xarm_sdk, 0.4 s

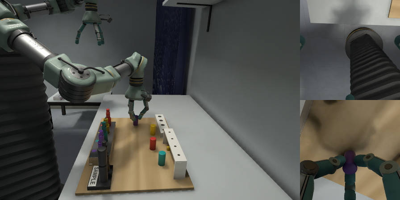R 490 -387 56, 0 0 -100, -87 50 0, 16, tips 0 -16 146, 14 7 146, -14 8 146. L 452 -25 360, 0 0 -100, 0 -100 0, 142, tips 0 82 147, 71 -41 147, -71 -41 147. Base. Camera 76 -1011 400, 58 74 -33, 79 -61 4
right.set_servo_cartesian([490.3, -386.8, 56.0, 180.0, 0.0, -119.8])
right.set_gripper_position(98)
right.move_thumb(0.0, -16.1, 146.2)
right.move_index(14.2, 7.5, 146.1)
right.move_middle(-14.1, 8.3, 146.2)
left.set_servo_cartesian([452.3, -24.9, 360.4, -179.9, 0.2, 0.1])
left.set_gripper_position(850)
left.move_thumb(0.0, 82.0, 146.6)
left.move_index(71.1, -41.1, 146.5)
left.move_middle(-71.1, -41.0, 146.5)
base.move(0.0, 0.0, 0.0)

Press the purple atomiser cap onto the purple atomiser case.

right.set_servo_cartesian([420.4, -430.3, 99.7, 180.0, 0.0, -119.9])
right.set_gripper_position(10)
right.move_thumb(0.0, -1.2, 138.7)
right.move_index(-5.8, -2.5, 134.1)
right.move_middle(5.6, -3.2, 134.1)
left.set_servo_cartesian([452.2, -24.9, 360.4, -180.0, 0.2, 0.1])
base.move(0.0, -0.1, 0.0)
